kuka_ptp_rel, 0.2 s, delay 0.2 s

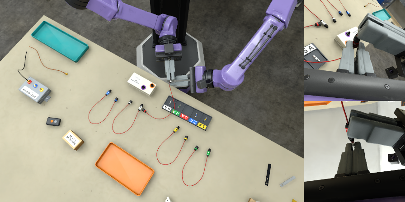R joints 110 17 50 122 -134 -110 163, 545 -45 159, 99 1 -14, -1 100 -2, 4. L joints 97 26 57 76 24 -59 115, 538 -34 113, -17 -91 -37, -91 0 42, 9. Torso joints 703. Camera 931 -85 955, -35 -4 -93, 4 100 -6

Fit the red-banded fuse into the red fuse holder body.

R: PTP_REL {A1 -0.65, A2 0.05, A3 0.07, A4 -0.03, A5 -0.24, A6 -0.51, A7 0.16}
R: GRIP(0.0)
L: GRIP(0.0)
